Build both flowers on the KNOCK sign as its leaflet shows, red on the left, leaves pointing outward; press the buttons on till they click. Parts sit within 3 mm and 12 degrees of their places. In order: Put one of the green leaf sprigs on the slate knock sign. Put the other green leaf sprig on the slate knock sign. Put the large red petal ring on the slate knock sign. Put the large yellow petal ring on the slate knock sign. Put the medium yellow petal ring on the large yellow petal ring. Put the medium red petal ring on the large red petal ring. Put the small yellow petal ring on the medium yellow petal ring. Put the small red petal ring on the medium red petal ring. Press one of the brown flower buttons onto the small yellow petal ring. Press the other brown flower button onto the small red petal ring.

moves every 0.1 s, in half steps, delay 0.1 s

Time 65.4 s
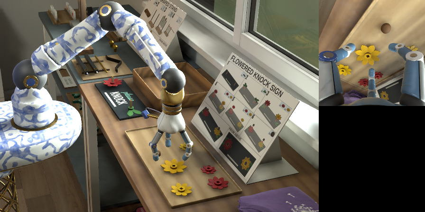C528 R514724592499600501583501556088t500448647i545526647m455526646e463629649

R509506481
hold
hold
hold
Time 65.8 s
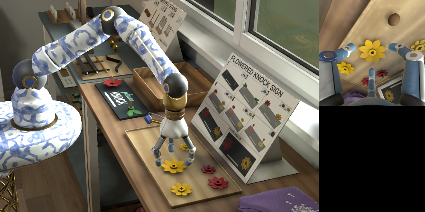C528 R515725588500600500583500555088t500448647i545526647m455526646e466632645

R499508503
R500518504
R502522504
R500520500
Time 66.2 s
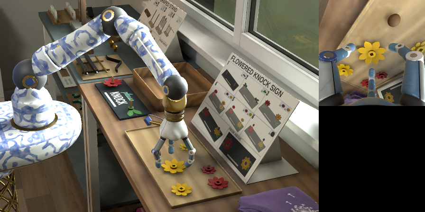C528 R515728589500600500583500555088t500448647i545526647m455526646e466633645

R500514500
R500508500
R500504500
hold
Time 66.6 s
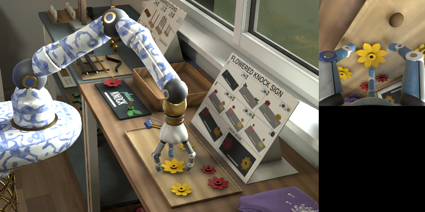C528 R515730589500600500583500555088t500448647i545526647m455526646e467634645

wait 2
Rt500505500i495497500m505497500
Rt500511500i490494500m510495500
Rt500512500i490494500m511494500
Rt500512500i490494500m511494500
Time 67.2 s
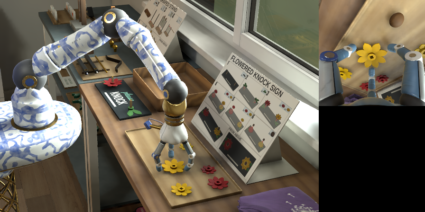C528 R515731589500600500583500555079t500453647i541524647m459523646e467634645

Rt500512500i490494500m510494500
Rt500502500i498499500m502499500
Rt500502498i495498498m506497498
hold
